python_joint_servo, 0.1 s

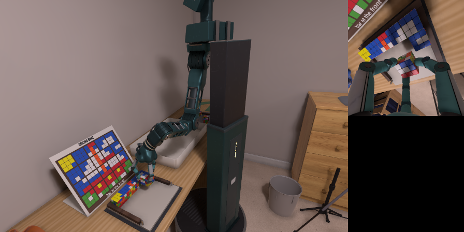R joints -107 17 94 -36 -79 -122, 12 465 883, -1 17 -99, -67 -74 -12, 45, tips 0 -31 151, 26 15 152, -26 15 152. Torso joints 723. Base. Camera -584 768 1443, 71 -60 -38, -66 -75 -7
arm.servo_j([-1.866, 0.297, 1.639, -0.630, -1.386, -2.136])
arm.gripper.move(0.045)
arm.move_thumb(0.000, -0.031, 0.151)
arm.move_index(0.026, 0.015, 0.152)
arm.move_middle(-0.026, 0.015, 0.152)
torso.move(0.723)
base.move(0.000, 0.000, 0.000)

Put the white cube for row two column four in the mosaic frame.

arm.servo_j([-1.862, 0.284, 1.593, -0.631, -1.332, -2.110])
arm.gripper.move(0.030)
arm.move_thumb(0.000, -0.019, 0.147)
arm.move_index(0.013, 0.006, 0.147)
arm.move_middle(-0.013, 0.002, 0.146)
